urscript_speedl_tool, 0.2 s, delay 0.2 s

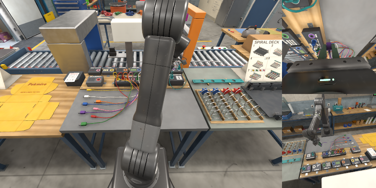R 114 459 633, -43 90 -1, 2 0 -100, 17. Base. Head 0 45. Camera 1452, 0 71 71, 100 0 0

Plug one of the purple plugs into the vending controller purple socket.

speedl(in_tool([0.005, -0.125, 0.035, -0.02, -0.53, -0.01]), a=5)
rq_move(255)
set_base([0.000, 0.000, 0.00])
set_head([0.00, 0.00])
